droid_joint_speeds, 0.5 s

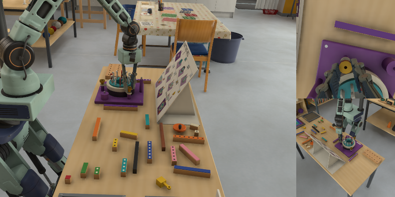R joints -37 33 -2 105 2 41 96, 426 278 94, 0 0 -100, -89 -46 0, 25. Torso joints 357. Base. Camera 497 -1003 686, 2 89 -46, 100 0 4

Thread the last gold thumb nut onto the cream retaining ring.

[-0.35, 0.04, -0.46, -0.01, 0.38, 0.05, 1.70, 0.88, 0.000, 0.000, 0.000, 0.000]
